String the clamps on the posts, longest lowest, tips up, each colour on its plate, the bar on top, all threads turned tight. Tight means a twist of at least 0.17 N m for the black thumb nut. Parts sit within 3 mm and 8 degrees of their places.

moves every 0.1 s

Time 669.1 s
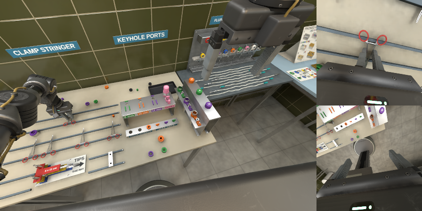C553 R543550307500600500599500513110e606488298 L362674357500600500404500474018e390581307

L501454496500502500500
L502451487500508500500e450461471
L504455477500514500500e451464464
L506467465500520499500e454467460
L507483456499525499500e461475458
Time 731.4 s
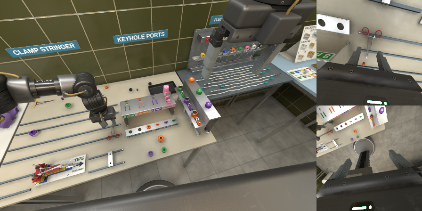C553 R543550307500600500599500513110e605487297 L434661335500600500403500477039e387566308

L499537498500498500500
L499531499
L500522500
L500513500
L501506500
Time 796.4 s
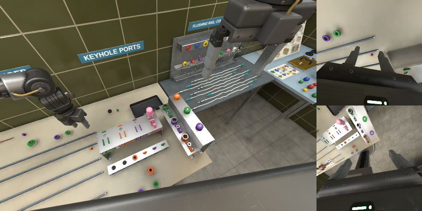C553 R543550307500600500599500513110e606487297 L403649328500600499600500492055e365556290

L528501563e547495546
L528500563e552493544
L526500561501501501500e554498540
L523500554e551503534
L519502546500501500500
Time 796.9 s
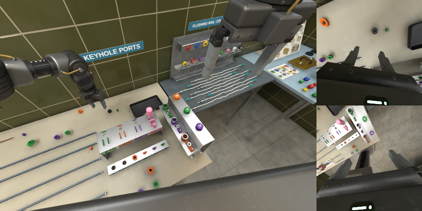C553 R543550307500600500599500513110e605487297 L417650360499600499600501491058e391555311

L514507535
L510513524501501500500
L505514512
L502511504
L499507500500500500500
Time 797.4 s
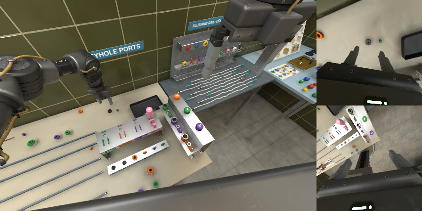C553 R543550307500600500599500513110e605487297 L422654371500600499599500490058e406560317

hold
hold
hold
hold
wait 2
L499506500500500500495
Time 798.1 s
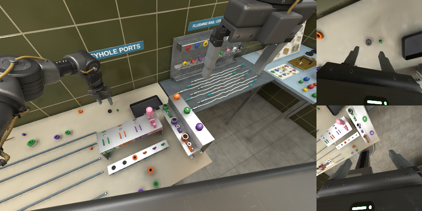C553 R543550307500600500599500513110e606487297 L422655371500600499599500490058e406561318

L499514500500500500485
L499526500
L498534500
L498535500
L499530500
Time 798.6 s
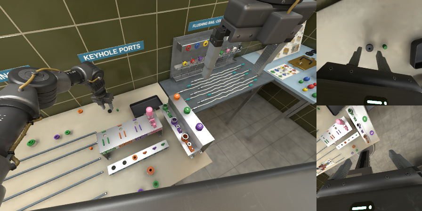C553 R543550307500600500599500513110e606487297 L421670371500600499599500490043e410570318

L500521500
L500513499
hold
L500502500
hold
L500500500500500500476
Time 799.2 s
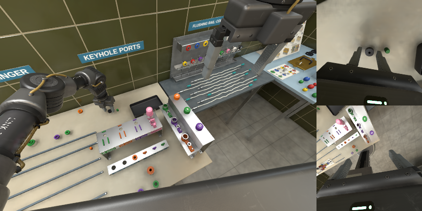C553 R543550307500600500599500513110e606487297 L421675371500600499599500490043e413575318

hold
hold
hold
hold
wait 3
L500493500
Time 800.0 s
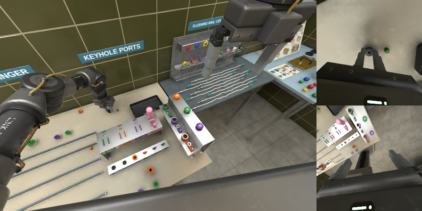C553 R543550307500600500599500513110e606487297 L421675371500600499599500490024e413575318

L500483500
L500467500
L500455499500499500500
L498446495500496500500
L496445489500492500500
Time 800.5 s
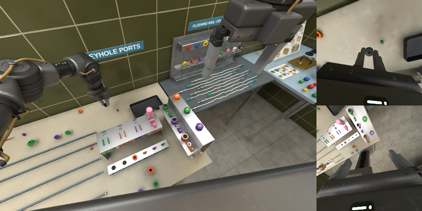C553 R543550307500600500599500513110e606487297 L421654370499600500600501493024e405562317

L492457479500484500500
L488471470499477499500e461477482
L485484463499471499500e461482478
L484490459499468500500e462483476
L484495457499467500500e463490475
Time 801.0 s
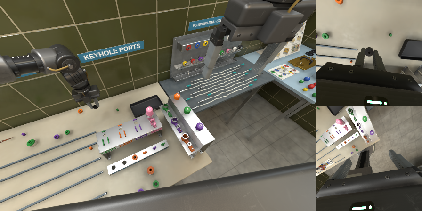C553 R543549307500600500599500513110e606487296 L414642353500600500592500538024e385550308

L484496457499466500500e465495474
L484499457499466499500e466494472
L484500457500466499500e470495472
L484500457500466500500
L484500457499466500500
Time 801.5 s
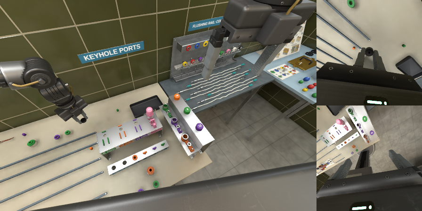C553 R543550307500600500599500513110e606487296 L406642333500600500559500581024e368548293

L484500458499467500500
L484500457499466500500
L484500457500466500500
L484500457500466500500
L484500458499467500500e479502464
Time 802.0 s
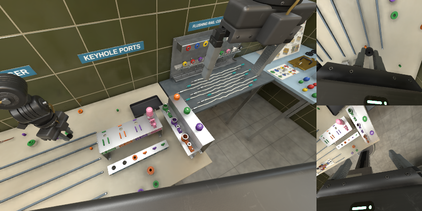C553 R543550307500600500599500513110e606487296 L397642309500600501497499600024e355551276

L484500458499467500500e481501463
L484500458500466500500e482502459
L484501458500467500500
L484502457499466500500
L484502458499466500500
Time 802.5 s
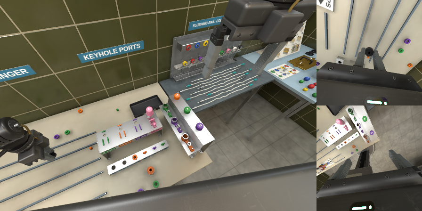C553 R543549307500600500599500513110e606486296 L389641290500600500446500584024e345552254

L484503458500467500500
L484503458500467500500
L484503458500467500500
L484503457500466500500
L484504458500467500500
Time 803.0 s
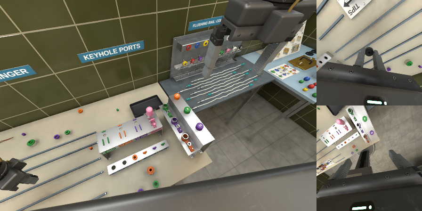C553 R543549307500600500599500513110e606486296 L381643268500600501408500539024e342557226

L485504457499467500500
L485504458499467500500e509501441
Re501499502 L485503459500467500500e514490443
L484503458500467500500e516481446
L483503457500467500500e520477449
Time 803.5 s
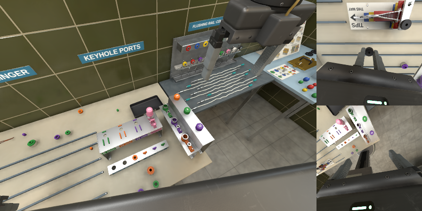C553 R543550307500600500599500513110e606487297 L373646247500600500402501481024e347557196

L483503458500467501500e522478452
L484503458500467501500e525484454
L484503458500467500500e529491452
L485503460500468500500
L486503463500471500500
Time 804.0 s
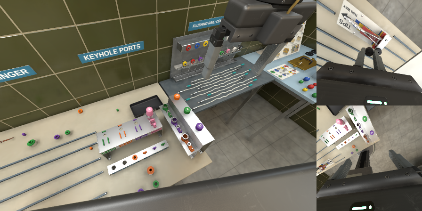C553 R543550307500600500599500513110e606487296 L363647223500600500434500425024e360548172

L488502468500475500500
L490502474500479500500
L492502479500483500500
L495501486500489500500
L497500491500493500500
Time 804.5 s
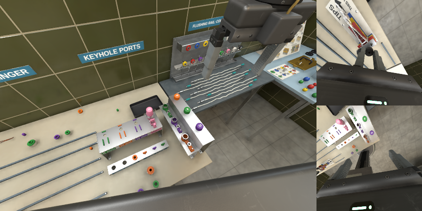C553 R543550307500600500599500513110e606487296 L359648212500600500459500409024e369546162

hold
hold
hold
L500500500
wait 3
L501501500
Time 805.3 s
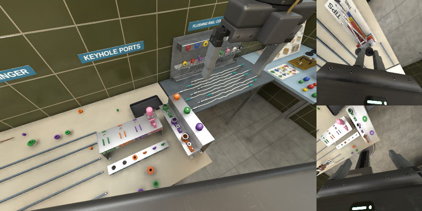C553 R543550307500600500599500513110e606487296 L359648211500600500461500408024e370546161

L503502499
L504503498e502505498
L504503498
L504503498
L505503497
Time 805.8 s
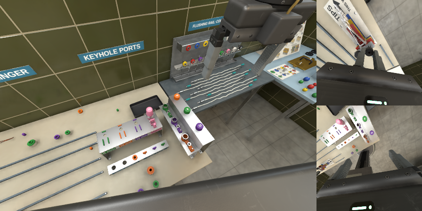C553 R543550307500600500599500513110e606487296 L361650210500600500460500408024e370547160

L504504498
L502505499
L500506500
L500506500
L500506500
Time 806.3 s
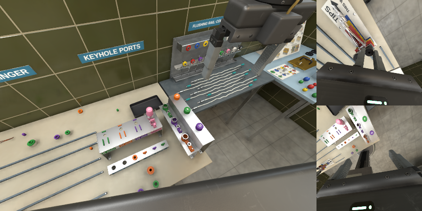C553 R543550307500600500599500513110e606487296 L361653210500600500461500408024e371549160

L500505500
L500503500
L500500500
hold
hold
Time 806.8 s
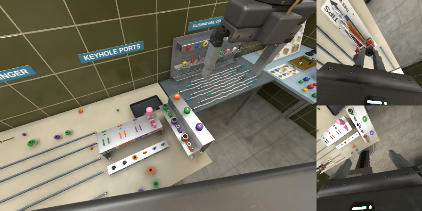C553 R543550307500600500599500513110e606487296 L361653210500600500460500408024e370550160

hold
hold
hold
L500500499500512500500
L500500500500526500500
L500500500500541500500e499498501
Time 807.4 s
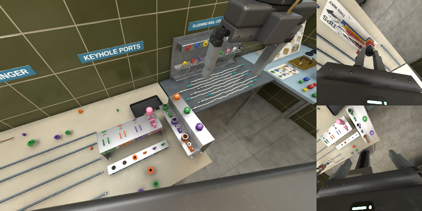C553 R543550307500600500599500513110e606487296 L361653210500600500440500420024e370549160

L500500500500550500500
L500500500500555500500e500500500
L501500500500556500500
L501500500500557500500e500500500
L501500500500556500500
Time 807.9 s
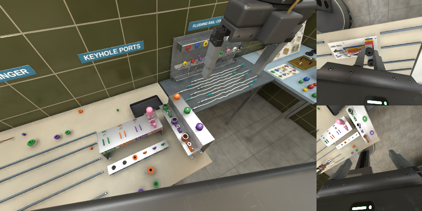C553 R543549307500600500599500513110e606487296 L361653210500600501400500505024e370548161

L502500500500557500500e499499501
L502500500500556500500
L502500500500557500500e499499501
L502500500500556500500
L503500500500557500500e499500501
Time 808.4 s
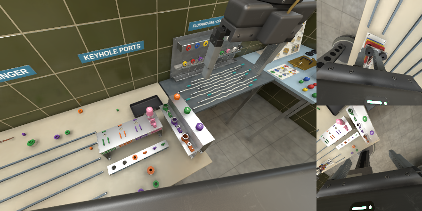C553 R543549307500600500599500513110e606487296 L361653210500600500451500587024e369547161

L503500499500556500500
L503500499500556500500e501500499
L503500499500558499500
L503500499499557499500e498500502
L503500498499556499500
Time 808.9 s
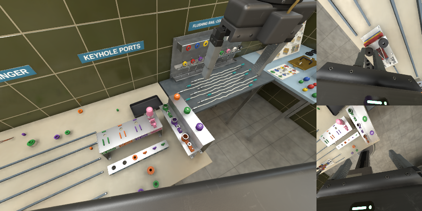C553 R543549307500600500599500513110e606487296 L361653210500600500538500592024e369547162

L502500498500556500500
L502500498500557500500e501499499
L502500498499556500500
L502500498499556500500e499500501
L501500498499557500500
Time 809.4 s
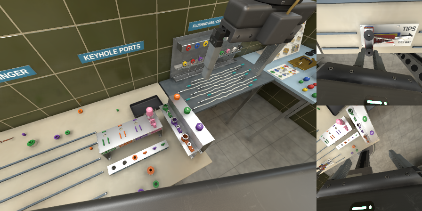C553 R543550307500600500599500513110e606487296 L361654210499600500598500518024e369546162

L501500498499557500500e500500500
L501500498499556500500
L501500498499555500500
L500500498499547500500e499498501
L500500498499535500500
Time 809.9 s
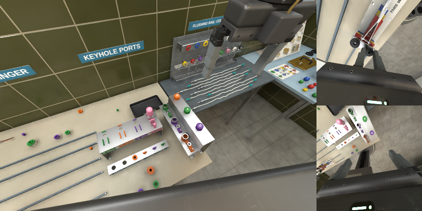C553 R543549307500600500599500513110e606487296 L361653210499600500567501426024e368545163

L500500498500519500500
L500500498500507500500
hold
L500500498499500500500
hold
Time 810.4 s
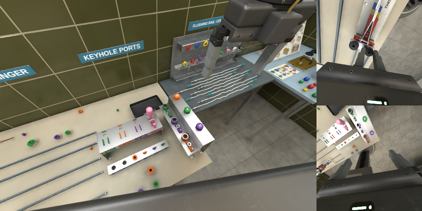C553 R543549307500600500599500513110e606487296 L361653210500600500558501418024e368545162

hold
L500500498499487500510
L500500498499474500500e500501499
L500500498500459500500
L500500499500450500500e501503499
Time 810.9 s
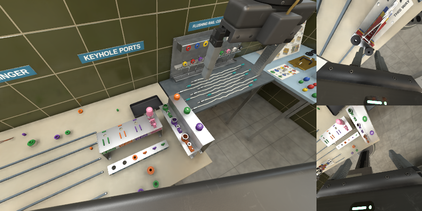C553 R543550307500600500599500513110e606487296 L361654210500600500586500449034e368546163

L500500500500445500500
L500500501500445500500e500502500
L500500500500444500500
L500500500500444500500e501502498
L501500500500444500500
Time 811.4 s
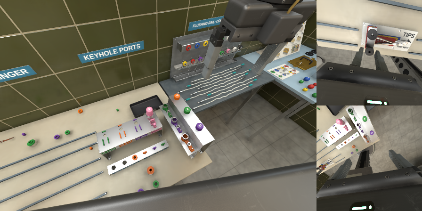C553 R543550307500600500599500513110e606487296 L361654210500600500590500544034e368546162

L501500500500444500500e500503500
L500500500500445500500
L500500500500445500500e501503499
L500500500500444500500
L500500500500445500500e501503499
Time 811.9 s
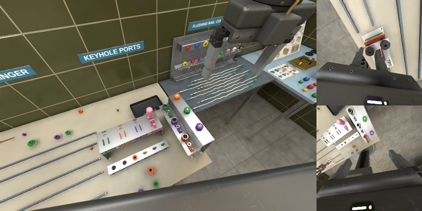C553 R543550307500600500599500513110e606487296 L361654210500600500512500599034e369547162

L500500500500445500500
L500500500500444500500e501503499
L500500500500444500500
L500500500500444500500e501503499
L500500500500444500500
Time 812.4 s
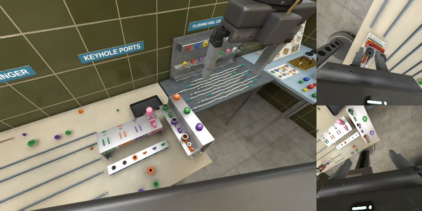C553 R543550307500600500599500513110e606487296 L361654210500600500431500572034e369548161

L500500500500443500500e501502499
L501500500500444500500
L501500500500445500500e501504499
L500500500500445500500
L500500500500444500500e501504499
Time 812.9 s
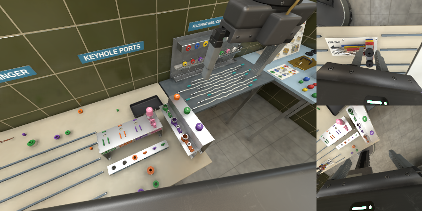C553 R543550307500600500599500513110e606487296 L361654210500600500402500481034e370549160

L500500500500444500500
L500500500500444500500e501503499
L500500500500444500500
L500500500500445500500
L500500500500454500500e500502500
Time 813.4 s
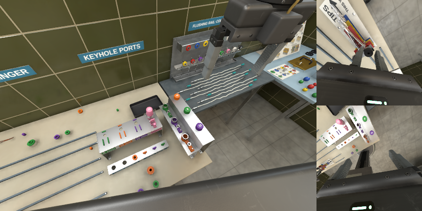C553 R543549307500600500599500513110e606487296 L361654210500600500470500405034e370550160

L500500501501467500485
L500500500501493500500
L501500499500518500500
L501500500500538500500e499499501
L501500499499550500500
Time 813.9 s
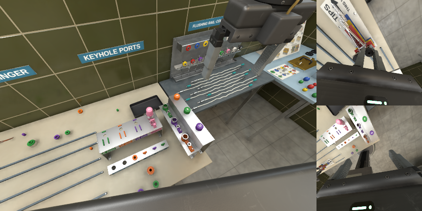C553 R543550307500600500599500513110e606487296 L361654210500600501454500411024e370550160

L501500499499556500500e498500502
L501500499500556500500
L501500499500557500500e500501501
L501500499500556500500
L501500499499556500500e498499502
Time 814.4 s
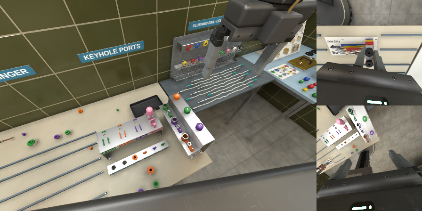C553 R543549307500600500599500513110e606487296 L361654210500600501401500490024e370549160

L501500499499556500500
L502500499500556500500e500499500
L502500499500556500500
L502500499500556500500e500499500
L502500499499556500500
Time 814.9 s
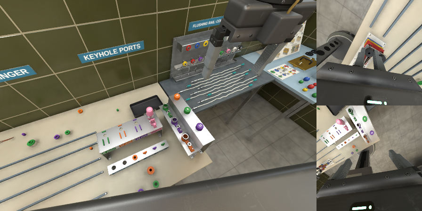C553 R543549307500600500599500513110e606487296 L361654210500600501437500578024e370548161

L502500499499556500500e498499502
L502500499500557500500
L502500499500556499500e499499501
L502500499499556499500
L502500498499556500500e499499501
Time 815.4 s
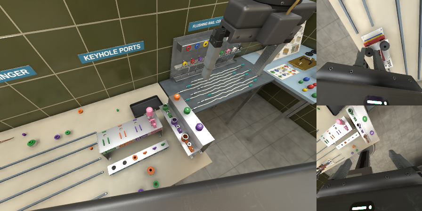C553 R543550307500600500599500513110e606487296 L361654210500600500531500595024e369548162

L502500498500555500500
L502500498500556500500e500500501
L502500498499556500500
L502500498499557500500e499499501
L502500498499556499500
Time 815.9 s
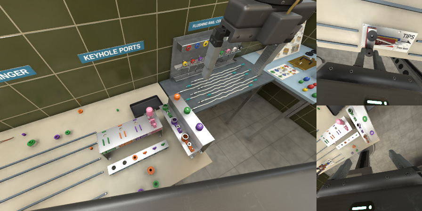C553 R543550307500600500599500513110e606487296 L361654210499600500597500526024e368547162

L502500498499556499500e499499501
L502500498499556500500
L501500498499556500500e499499501
L501500498499554500500
L501500498500546500500
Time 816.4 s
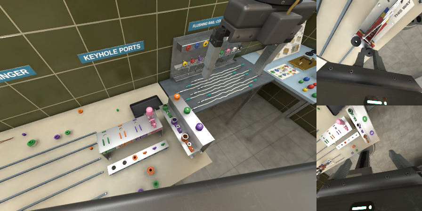C553 R543550307500600500599500513110e606487296 L361654210499600500581501441024e368546163

L501500498500535500500e501498499
L501500498499519500500
L501500498499507500500
hold
hold
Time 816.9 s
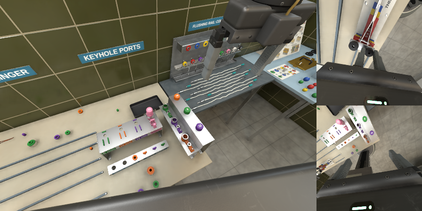C553 R543550307500600500599500513110e606487296 L361655210499600500558501418024e368546163

L501500498500488499510
L501500498500474499509e501502499
L501500498499460500500
L500499500500450500500e501503499
L500499500500445500500
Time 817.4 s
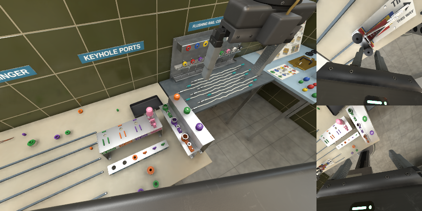C553 R543550307500600500599500513110e606487296 L362654210500600500590500457033e368546163

L500500500500444500500e501504499
L500500500500444500500
L500500500500444500500
L500500500500445500500e500502500
L500500500500444500500
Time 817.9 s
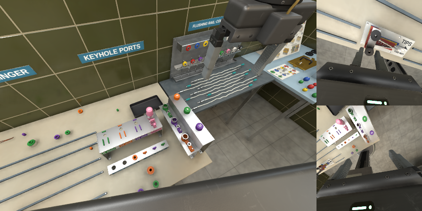C553 R543550307500600500599500513110e606487296 L362654210500600500579500561033e368547162

L500500500500444500500e501503499
L500500500500445500500
L500500500500444500500e501503499
L500499499500444500500
L500500500500444500500e501503499
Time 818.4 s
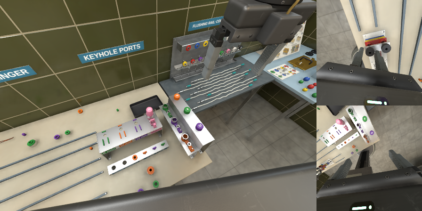C553 R543550307500600500599500513110e606487296 L361654210500600500503500600033e369548162

L501500500500444500500
L501500500500444500500e502505498
L500500500500445500500
L500500501500444500500
L500500500500445500500e500501500
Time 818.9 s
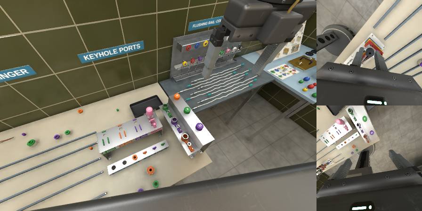C553 R543549307500600500599500513110e606487296 L362654210500600500412500548033e369548161

L500500500500444500500
L500500500500444500500e501504499
L500499500500444500500
L500499500500445500500e501503499
L500500500500444500500
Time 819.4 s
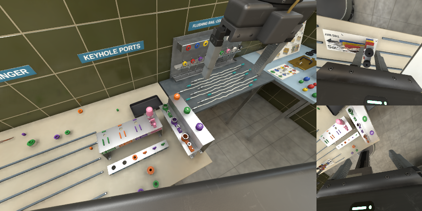C553 R543549307500600500599500513110e606487296 L362654210500600500411500453033e370549160

L500500500500443500500e501503499
L500500500500444500500
L500500500501446500500e502503498
L500500500501455500500
L500500500500467500486
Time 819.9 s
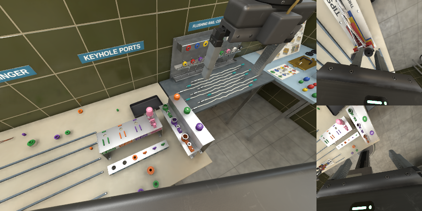C553 R543550307500600500599500513110e606487296 L361654210499600500481500402033e370551160

L501500500500492500500
L500500500500517500500e501502499
L500500499500538500500
L500500499500550500500
L500500499500555500500e499497501
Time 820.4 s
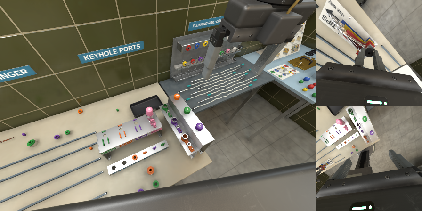C553 R543550307500600500599500513110e606487296 L361654210500600501438500422024e370550160

L500500499499557500500e499501501
L501500499499556500500
L501500499500556500500
L501500500500556500500e499498501
L501500500500556500500
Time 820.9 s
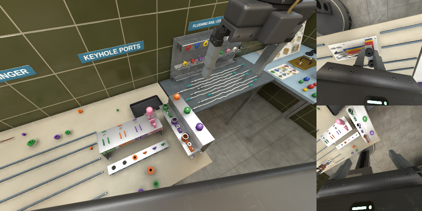C553 R543549307500600500599500513110e606487296 L361654210500600501401500510024e370549160

L502500500500556500500e499500501
L502500500500556500500
L502500499500557500500e500499500
L502500499500556500500
L502500499499556500500e498499502
